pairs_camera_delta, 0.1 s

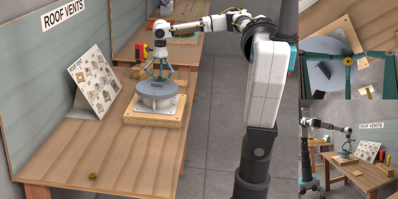R 55 -86 1833, 0 91 43, 92 -16 35, 22, tips 0 -18 166, 15 9 166, -15 8 167. Base. Camera 850, 0 -90 -43

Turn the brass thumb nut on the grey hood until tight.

position x=+0 y=-1 z=-1 rotation rx=+0.2 ry=-29.3 rz=-14.0 grip=+1 thumb thumb_x=+0 thumb_y=+0 thumb_z=+0 index index_x=+0 index_y=+0 index_z=+0 middle middle_x=-1 middle_y=+1 middle_z=+0 | base forward=+0 left=+0 turn_left=+0.0
